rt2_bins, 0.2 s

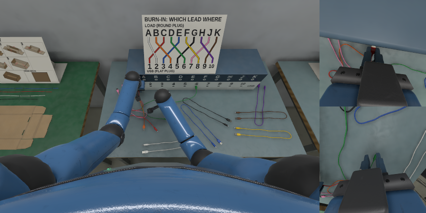R 473 -56 70, 10 -20 -97, -88 -48 1, 21. L 647 137 53, 33 0 -95, 0 -100 0, 13. Base. Head 0 62. Camera 95 0 863, 47 0 -88, 0 -100 0

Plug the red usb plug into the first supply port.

0 128 128 128 128 128 128 198 131 128 128 128 128 128 255 128 128 128 128 128
